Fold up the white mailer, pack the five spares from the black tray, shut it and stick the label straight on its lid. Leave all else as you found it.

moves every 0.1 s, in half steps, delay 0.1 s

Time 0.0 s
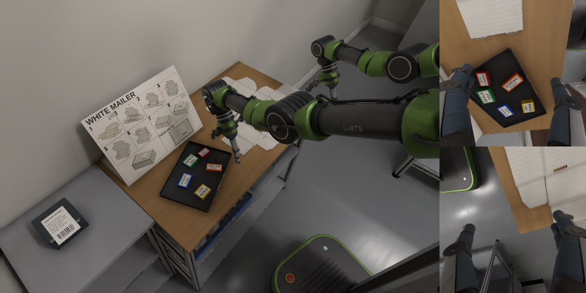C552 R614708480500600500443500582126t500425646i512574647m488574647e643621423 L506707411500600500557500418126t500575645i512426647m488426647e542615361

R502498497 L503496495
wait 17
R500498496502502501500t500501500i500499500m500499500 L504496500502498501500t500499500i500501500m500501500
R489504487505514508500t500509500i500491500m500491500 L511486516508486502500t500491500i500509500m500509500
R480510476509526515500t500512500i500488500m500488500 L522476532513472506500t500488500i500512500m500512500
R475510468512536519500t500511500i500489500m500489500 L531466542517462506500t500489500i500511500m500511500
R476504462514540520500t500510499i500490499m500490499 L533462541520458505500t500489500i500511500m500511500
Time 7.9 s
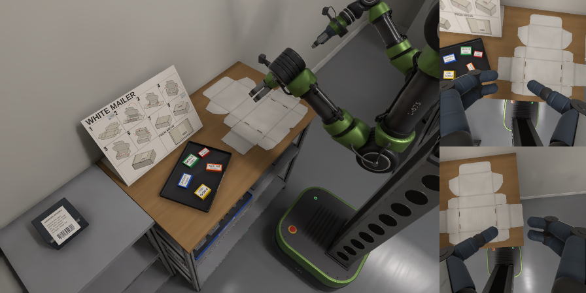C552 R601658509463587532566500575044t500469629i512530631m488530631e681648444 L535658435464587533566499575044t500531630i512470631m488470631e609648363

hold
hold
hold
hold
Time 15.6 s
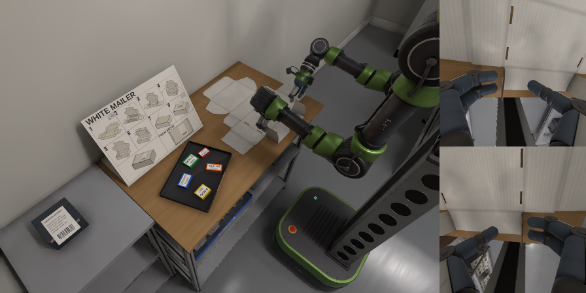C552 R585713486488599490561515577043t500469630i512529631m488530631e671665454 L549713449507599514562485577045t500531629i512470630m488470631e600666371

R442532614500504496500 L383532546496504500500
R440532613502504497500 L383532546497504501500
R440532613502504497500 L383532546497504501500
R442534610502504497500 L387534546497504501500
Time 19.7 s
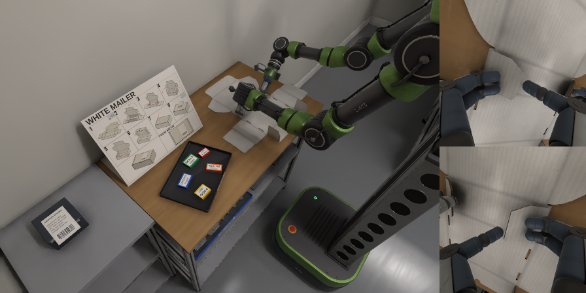C552 R552727507473595483535526590032t500477628i512526629m488526630e638651481 L529726486495595532544474586032t500523627i512474629m488474629e582660390

R500516496 Lm500499502
R503490502t500499500 L499492497
R509456508m500501502 L495458490m500499503
R512428515499506497500t500496500i500504500m500506502 L489432484497506498500t500504500i500496500m500494503
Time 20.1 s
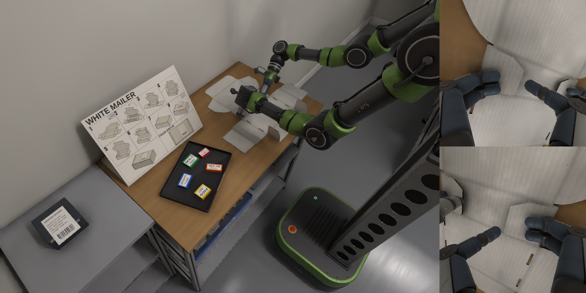C552 R552729506472595483534527590035t500473630i512526631m488525630e636649482 L530729486494595532544473586036t500527629i512474630m488475629e582660391

R515418518502516489500t500496500 L485418479490516496500m500493502
R517426518503528480500m500504500 L484426476481524493500m500494500
R518440520504534474500m500501499 L483438473475532492500m500499499
R528458524502536473500 L480456460473532491500
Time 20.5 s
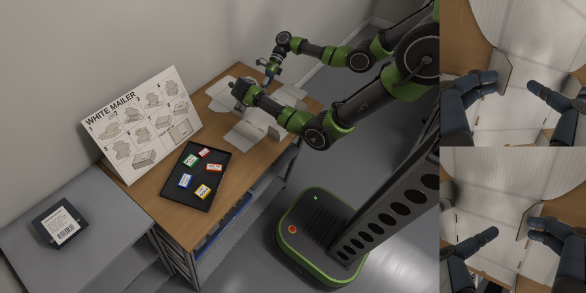C552 R554718509476596485541524588043t500470630i512530631m488530631e641653479 L528718483498596528549476584044t500530629i512471631m488469632e581659391

R546474528502532478500 L478476437476528493500m500502499
R575494532502524482500 L477496411483520494500
R604512533502516489500 L476514389488514497500
R622526535502510492500 L480528375492508498500
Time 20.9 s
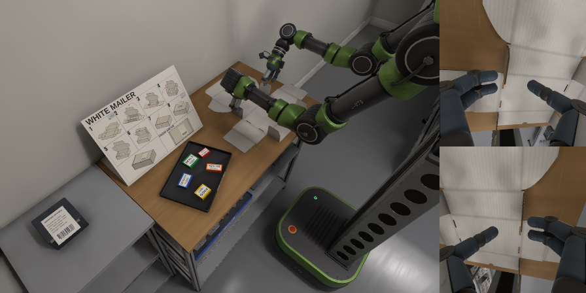C552 R560713514487599490559516579044t500469630i512530631m488530631e645655477 L524713474506599516561484578044t500531629i512470631m488470631e575657393

R631536535501506494500 L480534368494506499500
R631540535500506496500 L478538367494506499500
R630542537499506495500 L476540366494506499500
R618548533 L480546380
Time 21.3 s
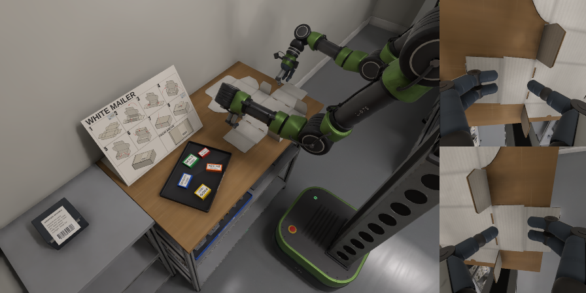C552 R580718520489599491564514576044t500469630i512530631m488530631e655659474 L521718453507599512564486575044t500531629i512470631m488470631e577660385

R599556526500504496500 L487556403496504500500
R569560514 L493560435
R537556504 L499556464
R515542502 L502542485
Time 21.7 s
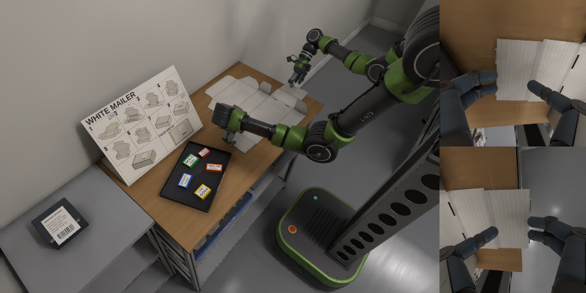C552 R597727525491599491566513574044t500469630i512530631m488530631e662661472 L518726436508599510566487574044t500531629i512470631m488470631e579661379

R504524500 L502524497
hold
R501502498
hold
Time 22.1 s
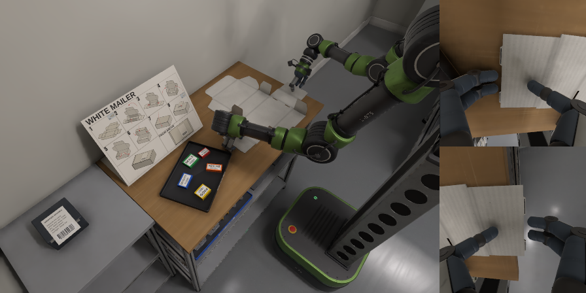C552 R599732525492599491566512574044t500469630i512530631m488530631e662661473 L518732435508599509566488574044t500531629i512470630m488470630e578661379

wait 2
Lm500499501
R498500499 Li500499501
R497500501
hold
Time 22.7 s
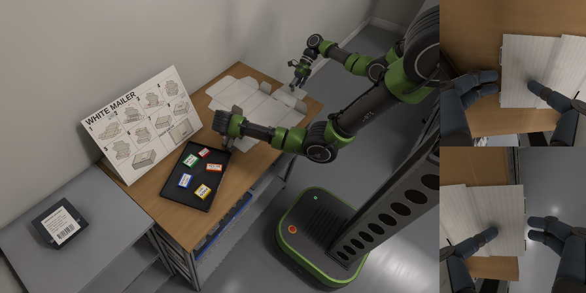C552 R599732525492599491566512574044t500469630i512530631m488530631e662661472 L518732435508599509566488574044t500531629i512470630m488470630e578661379

hold
hold
hold
R501498491500502500500 L505502503501502498500
R499498486 L507502507
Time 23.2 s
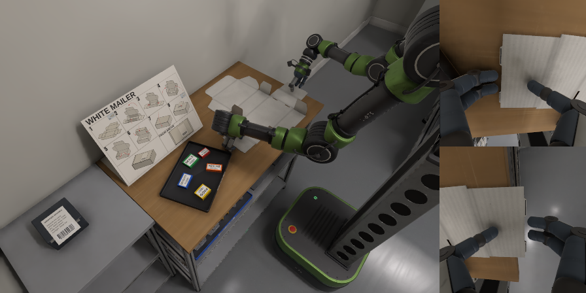C552 R598732525492599491566512574044t500469630i512530631m488530631e662661473 L518732435508599509566488574044t500531629i512470630m488470630e578661379

R496500484 L510502511m500499501
R493498484 L512502512
R493498489 L513500510i500499501
R495496492i500500499 L509498508
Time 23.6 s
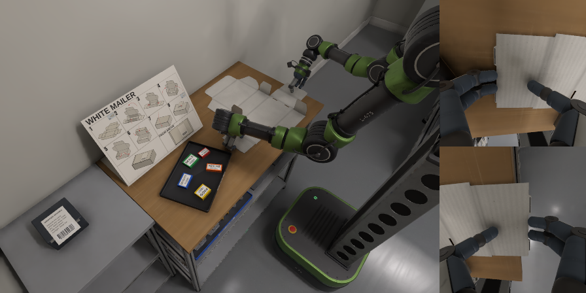C552 R598732523492599491567512573045t500469630i512531631m488531631e662662471 L519732436508599509567488573045t500531629i512469630m488469630e578661380

R499492495i500498499 L509494505i500501501
R499486495m500497500 L507490504i500503501
R499476495i500496499 L507480504m500503500
R495468492 L509468505i500505500m500504500
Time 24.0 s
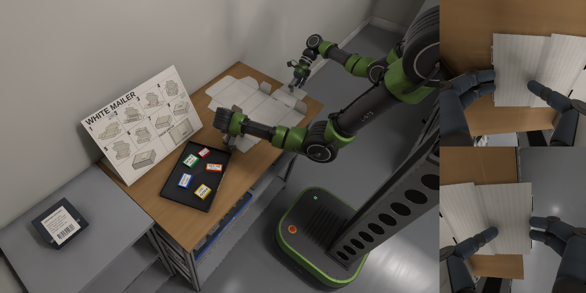C552 R597731522492599491567512573046t500469630i512532631m488532631e663662471 L520731437508599509567488573047t500531629i512466632m488466632e579661380

R491458488m500496499 L513456510i500506499m500505499
R486452480i500495498m500495499 L518450516i500507498m500506498
R478450470i500494498m500494499 L527448526m500507498
R469450462i500493498m500493498 L536450534i500509497m500508497
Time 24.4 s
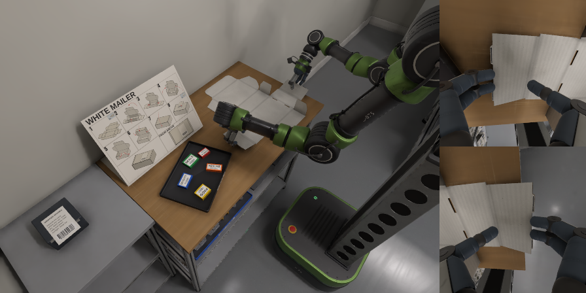C552 R596724521492599492567512573048t500469630i512534631m488534631e663662469 L521724438508599509567488574049t500531629i512465633m488465632e580662379

R461458453i500491498m500491498 L546456544i500510497m500510497
R453468446i500490498m500490498 L553466551i500512496m500511497
R449486441497500501500i500489498m500489499 L559484557i500512497m500511498
R448504440m500491500 L559504557i500510499m500509499
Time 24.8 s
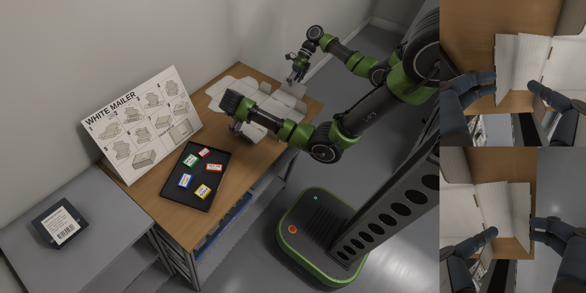C552 R590716515492599493567511574044t500469630i512530629m488530629e663662467 L526715445507599508567489573043t500531629i512470629m488471628e583662380

R452522445 L553522551i500505501m500504501
R458534451i500500503m500500503 L547534545i500500503m500499503
R465542458i500504504m500504505 L540540538i500496504m500495504
R473542464i500507505m500508506 L535542531i500493505m500492505
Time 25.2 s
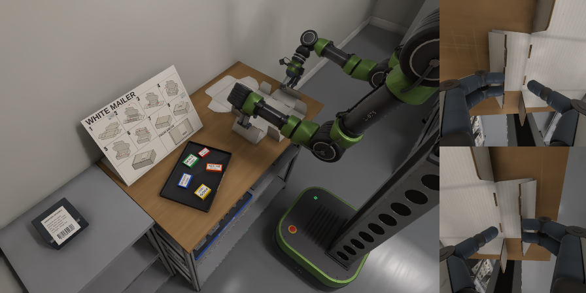C552 R583718506493599492567511573035t500469630i512522628m488522628e661663465 L534718453508599508567489573035t500531629i512479627m488479628e585663381

R480528476i500506502m500507503 L524528522i500494503m500493502
R491512485i500505501m500506502 L517512510i500494502
R500482493m500505501 L506482501i500495502
R506454501499498502500i500502500 L499452495502500501500i500495501
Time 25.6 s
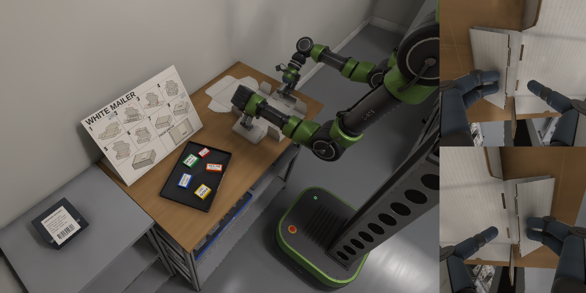C552 R579723503492599491567512573043t500469630i512528631m488529632e661663464 L538723457509599509567488573042t500531629i512472631m488471631e586663382

R517430510500492507500m500502500 L488430485508492502500
R525422520501484514500m500500499 L480422479512484503500
R530428520500480516500i500500499m500499498 L476426474515480502500i500501499
R528438519501480514500 L478438475515482502500i500502499
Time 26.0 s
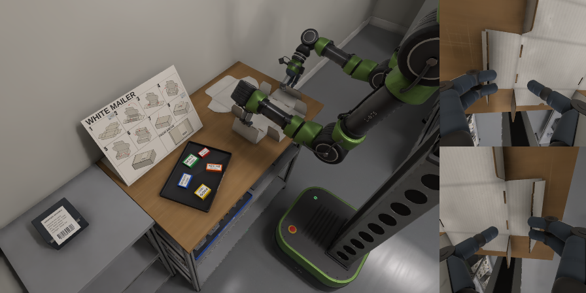C552 R582712505488599491563515577045t500469630i512530631m488531632e662663464 L536712455507599513563485576045t500531629i512468632m488470631e588663380

R520460513499486509500 L484460483511488502500
hold
L498492496
hold
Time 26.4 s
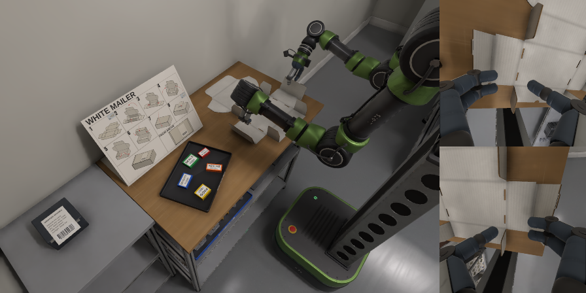C552 R584706507483598489556518581044t500469630i512530630m488530630e663663465 L533706452505598519558482579044t500531629i512470631m488470631e590664377

hold
hold
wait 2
L499500502
hold
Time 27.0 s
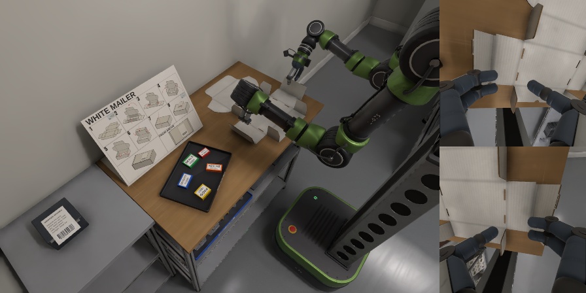C552 R584706507484598489556518581044t500469630i512530630m488530630e663663465 L533706452505598519558482579044t500531629i512470631m488470631e590664377

hold
hold
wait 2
Lt500506506i500495505m500495505
Lt500520515i500482514m500481514
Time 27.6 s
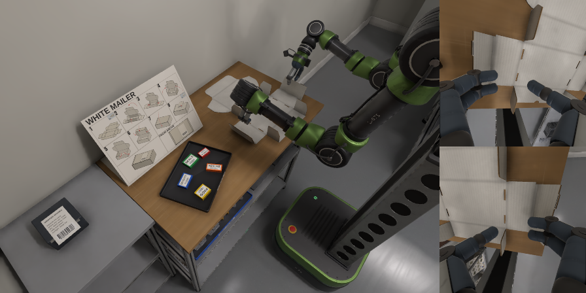C552 R584706507484598489556518581044t500469630i512530630m488530630e663663465 L533706453505598519558482579044t500531629i512470631m488470631e589664377

Lt500535516i500466516m500466516
Lt500534510i500463510m500463510
hold
Lt500510500i500488499m500488499
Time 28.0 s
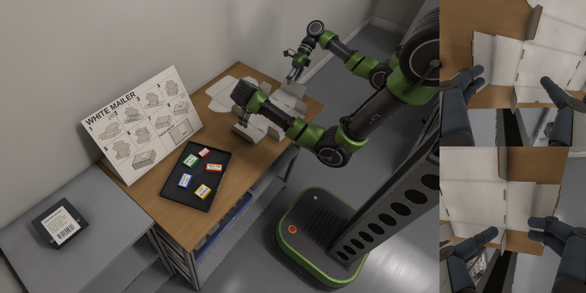C552 R584706507484598489556518581044t500469630i512530630m488530630e663663465 L533706453505598519558482579108t500563646i512438647m488438647e589664377

Lt500506499
Lm500499500
Ri500500501m500500501
Rt500494506i500505506m500505506 Lt500501500
Rt500480514i500519514m500518514
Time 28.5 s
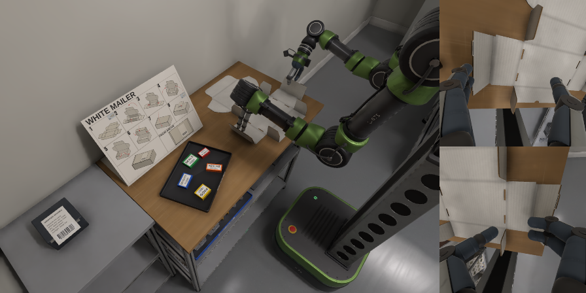C552 R584706507484598489556518581044t500469630i512530630m488530630e663663465 L533706453505598519558482579126t500575645i512426647m488426646e589664377

Rt500465516i500534516m500533516
Rt500466511i500537510m500537510
Rm500525503
Rt500489499m500512499
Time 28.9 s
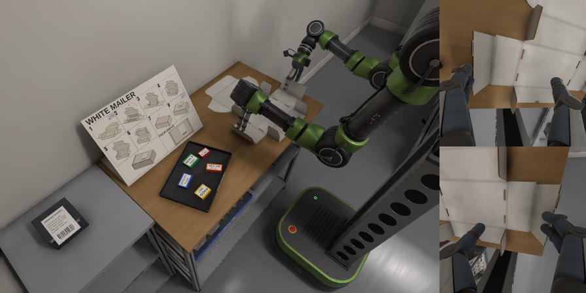C552 R584706507484598489556518581108t500437646i512562647m488562647e663663465 L533706453505598519558482579126t500575645i512426647m488426647e589664377

Rt500494498
Rt500496499i500501500
R502498497502500504500t500503500i500496500m500496500 L502498501t500496500i500504500m500504500
R503498483512502512500t500512500i500488500m500488500 L493500515496502500500t500488500i500512500m500512500
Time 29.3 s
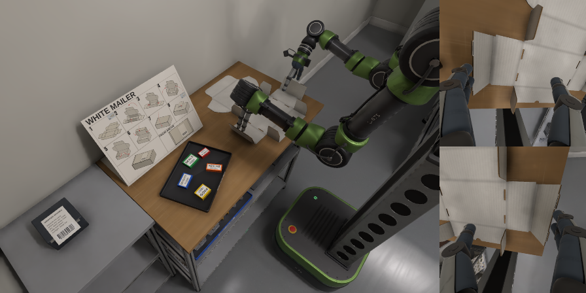C552 R584706507484598489556518581126t500425645i512574647m488573647e663663465 L533706453505598519558482579126t500575645i512426647m488426647e589664377

R506500466524506522500m500488500 L486500531489504498500t500488500i500512500m500512500
R510500452532510529500t500510499i500490499m500489499 L480502544487506499500t500489500i500511500m500511500
R513500447537510532500t500511500i500490500m500489500 L477500549485508498500t500489500i500511500m500511500
R515500448537510535500t500512500i500489500m500488500 L476502551485508498500t500489500i500511500m500511500
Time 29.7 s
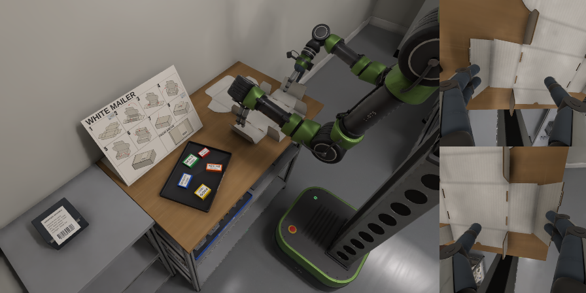C552 R585706503474597499556515581106t500437646i512561647m488560647e670665457 L531706456506599515560485579107t500563646i512439647m488439647e585663381

R517502449537510535500t500512500i500488500m500488500 L476502551484508500500t500489500i500511500m500511500
R520504451537512535500t500511500i500489500m500488500 L476502551484508500500t500489500i500511500m500511500
R522506453537512535500t500512500i500489500m500488500 L476502551484508500500t500489500i500511500m500511500
R525506455537510535500t500512500i500488500m500488500 L476502551485508498500t500489500i500511500m500511500
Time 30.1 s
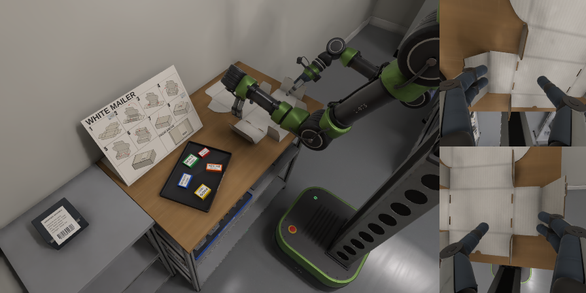C552 R587706496457588521559510580079t500451646i512548647m488547647e686665442 L526707465507600506563491577081t500550646i512452647m488452647e576658391

R527508456539510536500t500512500i500488500m500488500 L476502551485508498500t500489500i500512500m500511500
R531510458539510536500t500512500i500488500m500488500 L476502551485508498500t500488500i500512500m500512500
R532512459539510536500t500512500i500488500m500488500 L479504550487506499500t500488500i500512500m500512500
R532516463537510535500t500512500i500488500m500488500 L485512536490504501500t500488500i500512500m500513500
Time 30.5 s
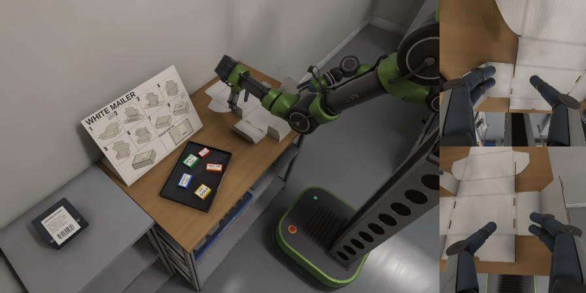C552 R590707489443572541562505578051t500465646i512535647m488533647e703661431 L522708473509600496566497575055t500536646i512465647m488465647e568651402

R528518466537510535500t500511500i500488500m500490500 L493522519t500487500i500512500m500513500
R525522475532510531500t500507498i500494499m500495499 L499528506t500493498i500506499m500506499
R521526480527508526500t500503500i500497500m500497500 L500526500t500497500i500503500m500503500
R516528486524506522500t500506499i500495499m500495499 L501524498t500494498i500505498m500505498
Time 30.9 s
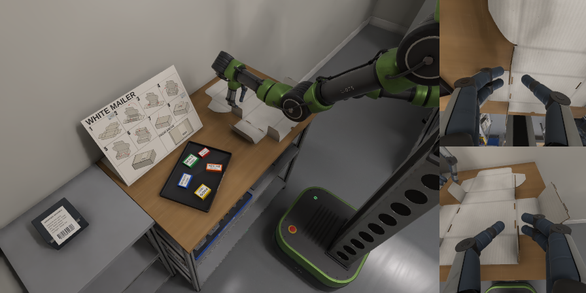C552 R594710484434550556565502576026t500478645i512522647m488521647e717656431 L520711477509599491568500574027t500522646i512478647m488478647e564645408

R511536490522504518500t500501501i500498500m500498500 L501522498t500499500i500502500m500502500
R505546496522504518500t500505499i500495499m500496499 L501524498t500495499i500505499m500505499
R500552500519502519500t500498500i500500501m500501500 L501524498t500501501i500500501m500500501
R500548504517502518500t500498500 L501520498t500496499i500502499m500503499
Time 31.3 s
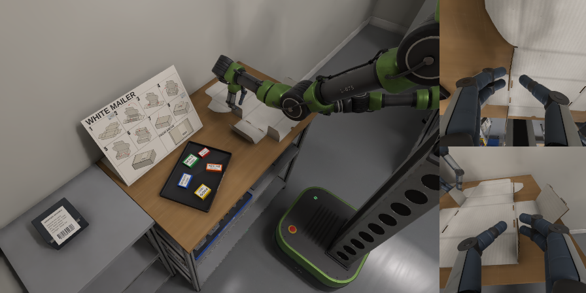C552 R595715482430535563567500574020t500482645i512519646m488518646e718656435 L520715477509599492568500574021t500519645i512481646m488481646e563645408

L501512498t500502501i500499501m500499501
Lm500499500
Ri500500499
R501500498
